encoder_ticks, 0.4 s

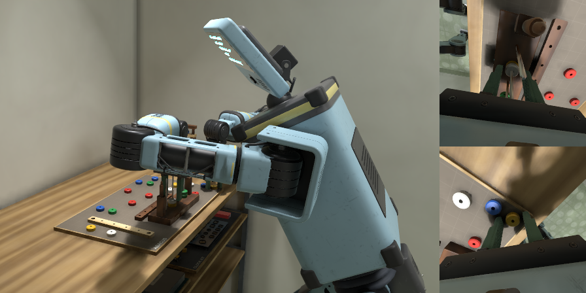R joints 110 58 -85 130 82 -90 -66, 397 -237 28, 0 0 -100, -67 -74 0, 38. L joints 127 18 -96 106 93 -84 -3, 443 19 71, 1 -1 -100, 100 -1 1, 38. Torso joints 348. Base. Camera -96 1140 573, 32 -91 -26, -94 -34 5
3295,2709,1076,3526,2979,1026,1296,38,3491,2252,953,3255,3111,1098,2016,38,348,0,0,2048

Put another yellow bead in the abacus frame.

3295,2710,1076,3526,2979,1026,1296,0,3491,2252,954,3256,3112,1097,2016,38,348,0,0,2048
